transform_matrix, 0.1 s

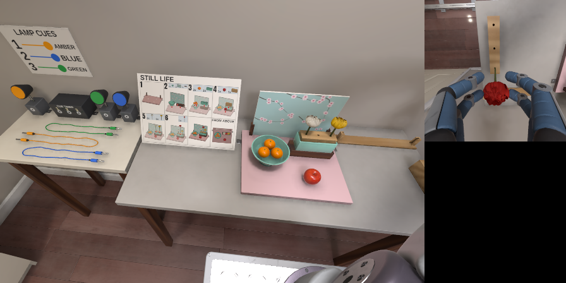R 680 -583 223, 0 -1 -100, 1 100 -1, 36, tips 19 -26 146, 18 26 146, -18 30 146, -18 -30 146. Base. Camera 194 198 703, 64 7 -77, 10 -99 0
matrix: -1.000 0.005 -0.001 0.680 0.005 1.000 -0.005 -0.583 0.001 -0.005 -1.000 0.223; gripper: 0.036; thumb: 0.019 -0.026 0.146; index: 0.018 0.026 0.146; middle: -0.018 0.030 0.146; ring: -0.018 -0.030 0.146
base: 0.000 0.000 0.000

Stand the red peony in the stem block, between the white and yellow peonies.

matrix: -1.000 0.005 -0.001 0.680 0.005 1.000 -0.004 -0.583 0.001 -0.004 -1.000 0.255; gripper: 0.035; index: 0.018 0.025 0.146; middle: -0.018 0.026 0.146; ring: -0.018 -0.025 0.146
